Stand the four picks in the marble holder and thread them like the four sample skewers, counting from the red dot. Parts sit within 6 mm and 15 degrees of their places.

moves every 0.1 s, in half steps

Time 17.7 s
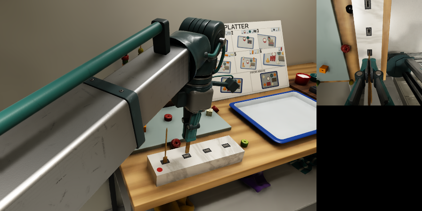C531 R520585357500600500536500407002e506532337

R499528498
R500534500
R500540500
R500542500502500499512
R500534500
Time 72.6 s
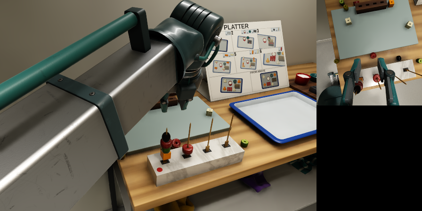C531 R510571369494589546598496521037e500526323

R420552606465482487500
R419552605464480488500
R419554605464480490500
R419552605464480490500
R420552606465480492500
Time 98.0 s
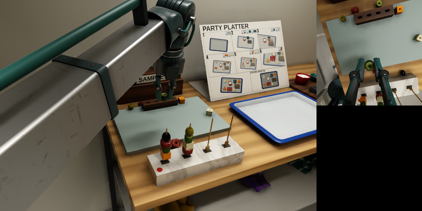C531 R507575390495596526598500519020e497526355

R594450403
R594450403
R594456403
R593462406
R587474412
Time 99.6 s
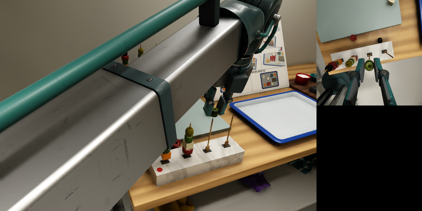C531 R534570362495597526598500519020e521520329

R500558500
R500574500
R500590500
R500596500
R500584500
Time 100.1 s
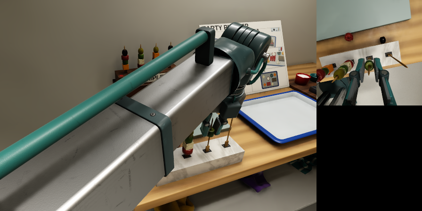C531 R534584362495597525598500519020e521533329

R500566500500500500511
R500542500
R500522500
hold
hold
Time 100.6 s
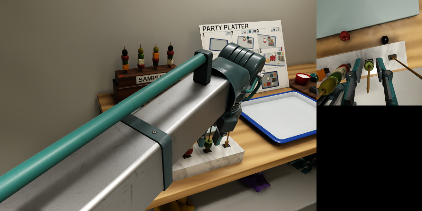C531 R534592362495597526598500519031e521540329

hold
hold
hold
hold
R500472500
R500442500
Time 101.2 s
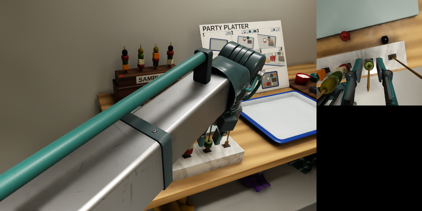C531 R534591362495597525598500519031e520540329

R500404500
R499384503500500500503
R490378514498498501500
R479388529496496501504
R460432558496494501500
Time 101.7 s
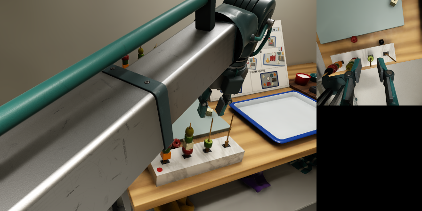C531 R532569365494597524598500520035e520521331

R443482583494494502500
R432522600492492503500
R427538608492492503503
R425542609492490503500
R423544610494490502500
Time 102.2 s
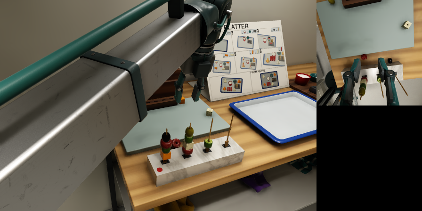C531 R519572385492598519597503526038e511521351

R423546610494490502500
R425546609494490502503
R424544607494490502500
R424546607493492505500
R423546610493492505500
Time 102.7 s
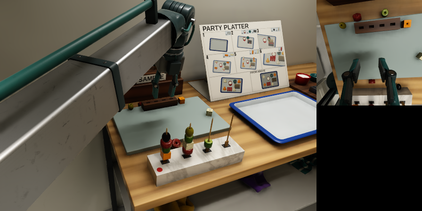C531 R504582406489598514595506531041e500529374

R423544610493490505500
R425546609494490502500
R428548604494490502503
R440554584495492504500
R454558560497494503500
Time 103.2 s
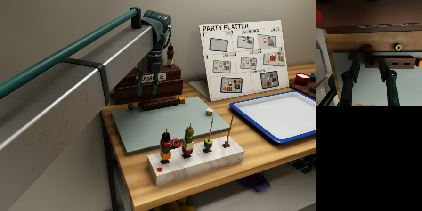C531 R491590425486599509593509537042e490537397

R472544534
hold
hold
hold
R500502500
hold
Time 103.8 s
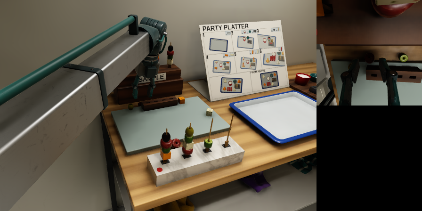C531 R487596430485599508592510538044e487542401

hold
hold
R496514501504502488500
R492528503508504480500
R489542504508504480500
R491546505504502488478
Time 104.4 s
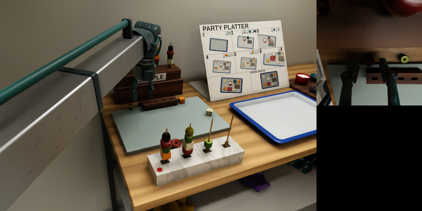C531 R487599430492599511593504537044e483545400

R498538505
R500526504
hold
hold
hold
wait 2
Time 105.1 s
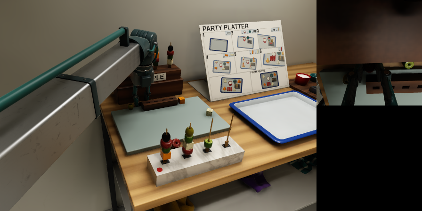C531 R486605431495599512593500537026e481549400

R499470503
R501438502503500501500
R507406491510500503500
R518394474517500506500
R537404446526500512500
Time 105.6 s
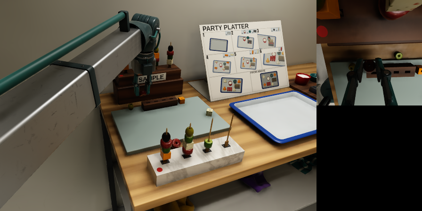C531 R487591429493598517593500537026e482539397

R556424422533500513500
R568442402535500515500
R574452396535500515500
R576454393535500515500
R575454391535500515500
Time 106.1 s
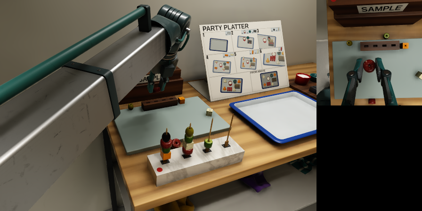C531 R501579409484590540593500537026e497531368

R577454390537500514500
R577454390537500514500
R577454390537500514500
R575454391535500515500
R575454391535500515500
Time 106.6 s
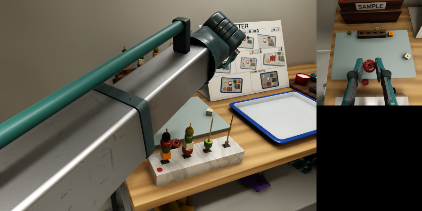C531 R516570387476575561593500537026e513531336

R577456390535500515500
R579470390535500515500
R577486390535500515500
R568506400533500513500
R557518417527500509500
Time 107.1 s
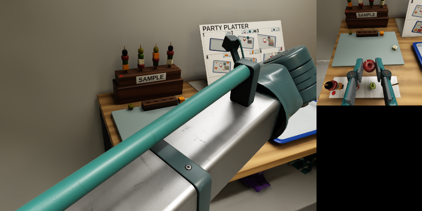C531 R529565368470558576593500537026e528536308

R537520446517500506500
hold
hold
hold
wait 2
R502506499
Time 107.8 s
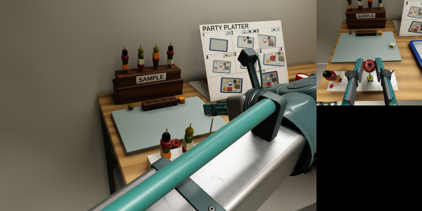C531 R534568361468551580593500537026e533542300

R502510499
R502514499
R500514500
R500514500
R500514500
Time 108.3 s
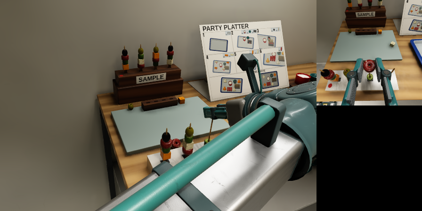C531 R534570361468551580593500537026e533544300

R500516500
R500516500
hold
hold
hold
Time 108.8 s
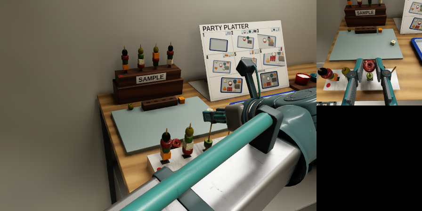C531 R534573361468551580593500537026e533546300

hold
R500522500
R500544500
R500568500
R500576500
R500570500
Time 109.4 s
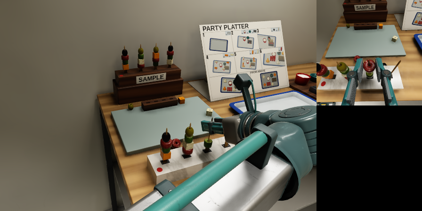C531 R534581361468551580593500537026e533553300

R500554500498502501510
R500534500
hold
R500506500499500498500
hold
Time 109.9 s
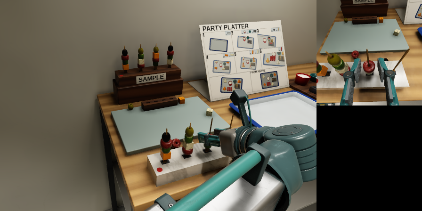C531 R534588361468551580593500536036e533559300

hold
hold
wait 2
R500470500
R500440500
R500406500499500503500
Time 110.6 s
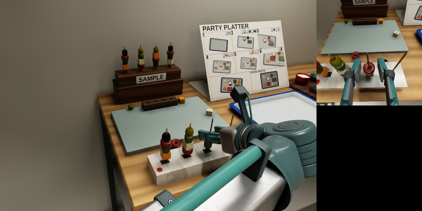C531 R534585361469551580593500537036e532556300

R499392503497502503500
R497404514486508509500
R494428530476516515500
R492462548468520518500
R491490563465524520500
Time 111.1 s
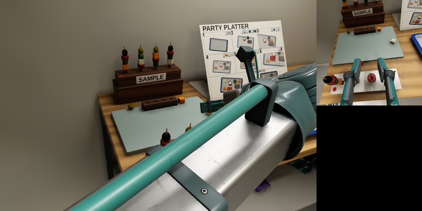C531 R534568364470558576595510530036e532539305

R491510567465526520500
R488518571463528520500
R488522571465528520500
R490522570464530518500
R490524570465530515500
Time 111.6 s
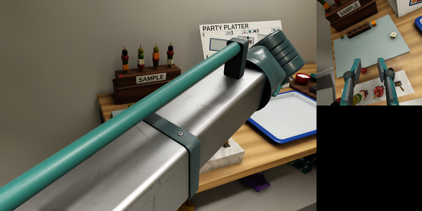C531 R532571377474570566596527510036e529534324

R490524570465532515500
R488524571465534515500
R488522571466534513500
R488522571466534513500
R490522570467536510500
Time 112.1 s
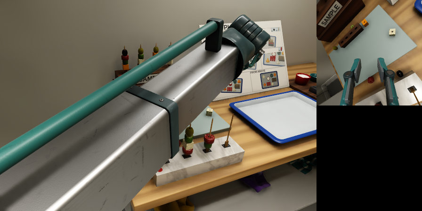C531 R530576392480583552591536478036e526532344

R490524570467536510500
R490524570467538508500
R489522573469538507500
R488522571468538506500
R488522571469538503500
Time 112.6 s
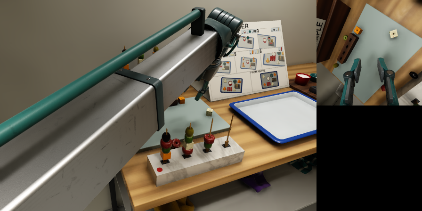C531 R528580405485591538580534451036e522531365

R490522570471540502500
R490522570470540500500
R490522570472540500500
R490522570471540498500
R488522571473542497500
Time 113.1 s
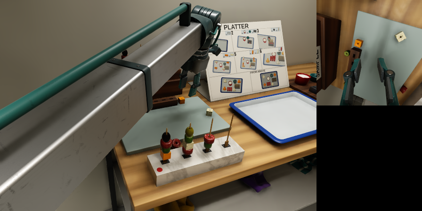C531 R526585421492598520560520423036e518532388

R490524570473542495500
R488528566475542495500
R492540554476538494500
R495546538479534495500
R497536520485522495500
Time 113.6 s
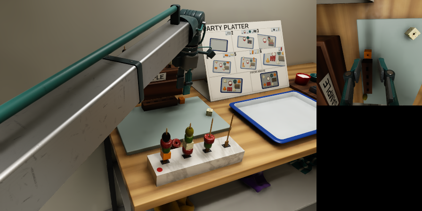C531 R524590432498600505539505408036e514537408

R499522509
R499508503497504499500
hold
hold
hold
R500518500
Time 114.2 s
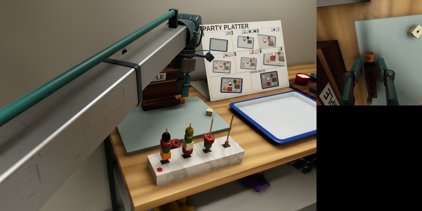C531 R524594434500600500532500405036e513539411

R500536500
R500548500
R500546500500500500478
R500534500
R500522500
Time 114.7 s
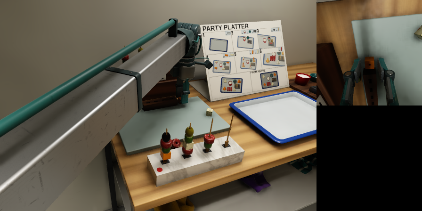C531 R524602434500600500532500405036e513546411

hold
hold
hold
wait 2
R501468497
R501436491
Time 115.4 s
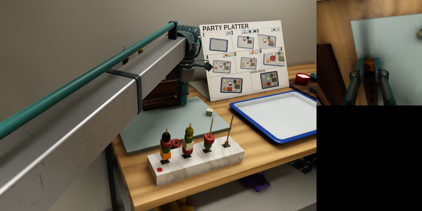C531 R524602434500600500532500405019e513547411

R507412461500498500500
R511410427
R517420396
R519430378500498500500
R520436369
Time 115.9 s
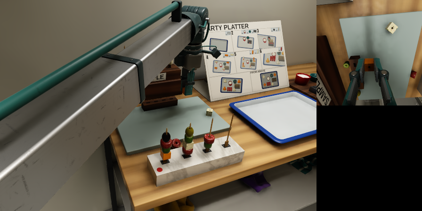C531 R526586420500600500533500406019e515532398

R518440365
R520440365500498500500
R518440365
R521442366
R520442365498498501500
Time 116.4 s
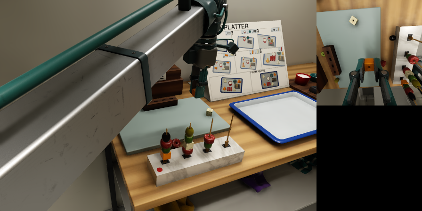C531 R529573393500600501534501406019e517521372

R522448364
R520452365
R519466373500498500500
R515478390
R511490426
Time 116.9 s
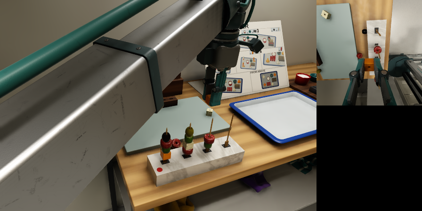C531 R533565367500600501535501406019e519514347

hold
R503500486497500499500
R501500497
hold
hold
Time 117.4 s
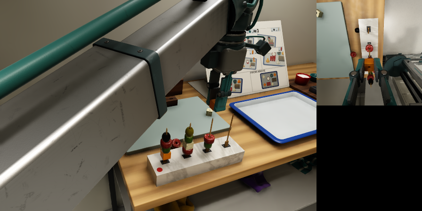C531 R534564362500600500535500406019e519514343

R500522500
R499542498
R499552498
R499552498
R500562500
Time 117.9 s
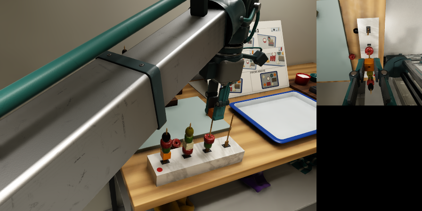C531 R534570362500600500535500406019e519520343

R500574500
R500576500
R500564500500500500510
R500540500
R500522500
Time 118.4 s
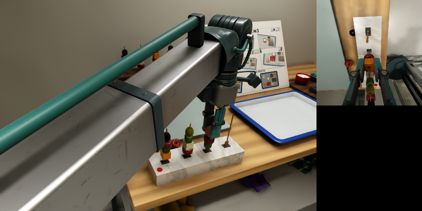C531 R534583362500600500535500406019e519531342

hold
hold
hold
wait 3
R500470500500498500500
R498438501500496500500
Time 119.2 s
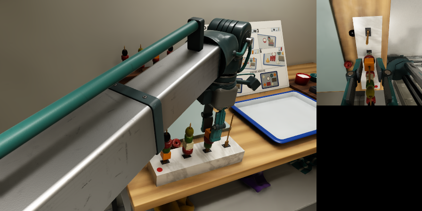C531 R534585362500600500535500407029e519532342

R497400503500490500500
R489386510500486500503
R465414537500482500503
R438456563500480500500
R416500584500478500500
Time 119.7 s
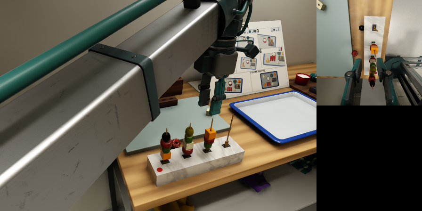C531 R531568365500600500543500410032e515516347

R407526594500478500500
R405538595500478500500
R404542598501478502500
R404542598501478502500
R404544598501478502503
